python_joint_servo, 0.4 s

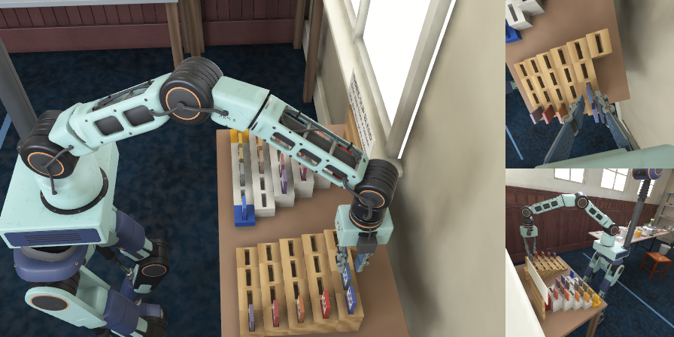R joints 12 52 -14 62 13 67 -116, 632 -204 170, 0 1 -100, 100 0 0, 26. Torso joints 389. Base. Camera 383 -730 1153, 4 63 -78, 100 -7 0
arm.servo_j([0.202, 0.913, -0.250, 1.088, 0.221, 1.171, -2.019])
arm.gripper.move(0.026)
torso.move(0.389)
base.move(0.000, 0.000, 0.000)

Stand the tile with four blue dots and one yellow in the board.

arm.servo_j([0.199, 0.913, -0.251, 1.098, 0.220, 1.156, -2.017])
